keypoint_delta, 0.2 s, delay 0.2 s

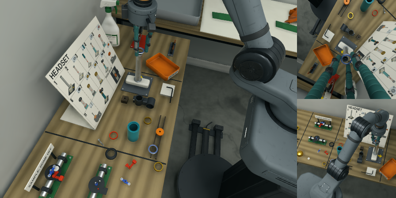R 10 549 653, 0 100 0, -43 0 -90, 39. Base. Camera 792, 7 81 59, 100 -8 0

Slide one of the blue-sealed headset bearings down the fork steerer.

R501511517493501497502501505 B500500500
